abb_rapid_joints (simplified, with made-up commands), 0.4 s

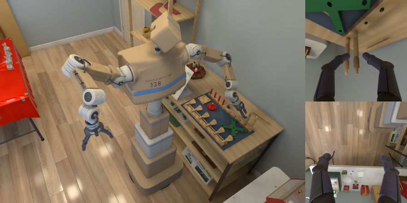R joints -7 132 1 104 -71 39 23, 288 -521 467, 0 0 -100, 0 100 0, 126, tips 0 -74 146, 0 74 147. L joints 18 68 -53 92 -18 -52 29, 393 584 144, 47 48 -74, -71 71 0, 32, tips 0 25 146, 0 -24 147. Torso joints 687. Base. Camera 959 -619 1417, -59 37 -72, 52 86 2
T_ROB_R: MoveAbsJ [-6.5,132.2,0.6,103.5,-70.6,38.6,23.1], v10, fine, tool0;
T_ROB_R: g_MoveTo 126.1;
T_ROB_R: Set_thumb [0.0,-74.4,146.1];
T_ROB_R: Set_index [0.0,73.7,146.7];
T_ROB_L: MoveAbsJ [18.1,67.6,-53.0,92.0,-17.9,-51.8,29.1], v10, fine, tool0;
T_ROB_L: g_MoveTo 31.8;
T_ROB_L: Set_thumb [0.0,24.6,145.7];
T_ROB_L: Set_index [0.0,-23.8,146.7];
Set_torso [687.2];
Set_base [0.0,0.0,0.0];

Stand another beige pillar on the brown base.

T_ROB_R: Set_index [0.0,73.6,146.8];
T_ROB_L: MoveAbsJ [19.5,64.3,-54.3,84.8,-14.8,-48.1,25.1], v80, fine, tool0;
T_ROB_L: g_MoveTo 20.2;
T_ROB_L: Set_thumb [0.0,18.9,144.5];
T_ROB_L: Set_index [0.0,-13.3,144.4];
Set_base [0.2,0.0,0.0];
